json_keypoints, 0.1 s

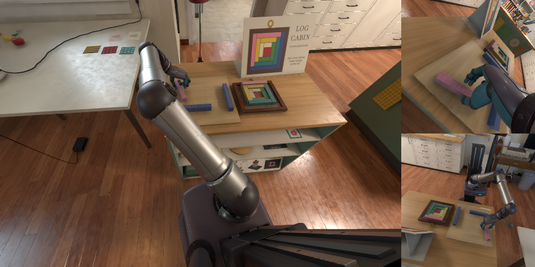R 666 61 48, 0 1 -100, 6 -100 -1, 32, tips 15 23 124, 24 71 125, 7 70 125, -10 40 66, -22 39 59. Base. Camera 11 135 559, 53 -15 -83, -28 -96 0
{"arm": {"points": [665.6, 60.0, 167.9, 664.4, 86.8, 48.1, 667.7, 34.6, 47.8], "thumb": [14.6, 23.3, 124.3], "index": [23.8, 70.7, 125.4], "middle": [6.7, 70.5, 125.1], "ring": [-9.9, 39.9, 65.9], "little": [-21.7, 38.7, 59.2]}, "base": [0.0, 0.0, 0.000]}

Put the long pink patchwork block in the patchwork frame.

{"arm": {"points": [665.8, 60.0, 161.3, 665.0, 81.9, 41.4, 667.7, 39.5, 41.2], "thumb": [14.6, 28.3, 124.3], "index": [23.8, 65.7, 125.4], "middle": [6.7, 65.5, 125.1], "ring": [-9.9, 39.9, 65.6], "little": [-21.3, 38.9, 58.4]}}
